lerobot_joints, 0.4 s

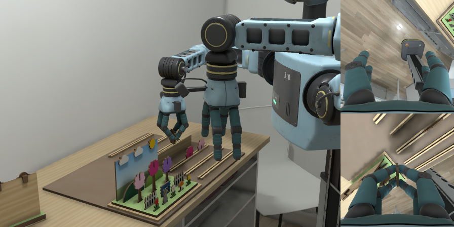R joints 90 69 -91 124 -91 89 40, 393 -246 154, 0 0 -100, -96 -27 0, 0, tips 19 -6 130, 19 7 130, -19 7 130, -19 -7 130. L joints 0 124 20 119 -51 89 -56, 363 305 335, 0 0 -100, 0 -100 0, 112, tips 19 66 131, 19 -66 131, -19 -66 131, -19 66 131. Torso joints 746. Base. Camera 569 1188 676, -11 -95 -30, -99 12 -1
{"right_j1.pos": 89.5, "right_j2.pos": 68.7, "right_j3.pos": -91.2, "right_j4.pos": 124.3, "right_j5.pos": -91.0, "right_j6.pos": 88.8, "right_j7.pos": 39.9, "right_grip.pos": 0, "right_thumb_x.pos": 18.7, "right_thumb_y.pos": -6.3, "right_thumb_z.pos": 129.6, "right_index_x.pos": 18.6, "right_index_y.pos": 7.0, "right_index_z.pos": 130.2, "right_middle_x.pos": -18.6, "right_middle_y.pos": 6.8, "right_middle_z.pos": 129.9, "right_ring_x.pos": -18.6, "right_ring_y.pos": -6.6, "right_ring_z.pos": 130.1, "left_j1.pos": -0.1, "left_j2.pos": 123.8, "left_j3.pos": 19.9, "left_j4.pos": 118.6, "left_j5.pos": -51.4, "left_j6.pos": 88.8, "left_j7.pos": -55.7, "left_grip.pos": 100, "left_thumb_x.pos": 18.6, "left_thumb_y.pos": 66.1, "left_thumb_z.pos": 131.0, "left_index_x.pos": 18.6, "left_index_y.pos": -66.1, "left_index_z.pos": 131.0, "left_middle_x.pos": -18.6, "left_middle_y.pos": -66.1, "left_middle_z.pos": 131.0, "left_ring_x.pos": -18.6, "left_ring_y.pos": 66.1, "left_ring_z.pos": 131.0, "t1.pos": 745.8, "forward.pos": 0.0, "left.pos": 0.0, "turn_left.pos": 0.0}

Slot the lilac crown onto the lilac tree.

{"right_j1.pos": 89.7, "right_j2.pos": 60.1, "right_j3.pos": -90.3, "right_j4.pos": 121.1, "right_j5.pos": -90.6, "right_j6.pos": 89.3, "right_j7.pos": 24.7, "right_grip.pos": 0, "right_thumb_x.pos": 18.7, "right_thumb_y.pos": 17.4, "right_thumb_z.pos": 114.2, "right_index_x.pos": 18.6, "right_index_y.pos": -28.2, "right_index_z.pos": 102.9, "right_middle_x.pos": -18.6, "right_middle_y.pos": -27.7, "right_middle_z.pos": 102.8, "right_ring_x.pos": -18.6, "right_ring_y.pos": 28.6, "right_ring_z.pos": 102.6, "left_j1.pos": -0.1, "left_j2.pos": 123.8, "left_j3.pos": 19.9, "left_j4.pos": 118.6, "left_j5.pos": -51.4, "left_j6.pos": 88.8, "left_j7.pos": -55.7, "left_grip.pos": 100, "left_thumb_x.pos": 18.6, "left_thumb_y.pos": 66.1, "left_thumb_z.pos": 131.0, "left_index_x.pos": 18.6, "left_index_y.pos": -66.1, "left_index_z.pos": 131.0, "left_middle_x.pos": -18.6, "left_middle_y.pos": -66.1, "left_middle_z.pos": 131.0, "left_ring_x.pos": -18.6, "left_ring_y.pos": 66.1, "left_ring_z.pos": 131.0, "t1.pos": 745.7, "forward.pos": 0.0, "left.pos": 0.1, "turn_left.pos": 0.0}
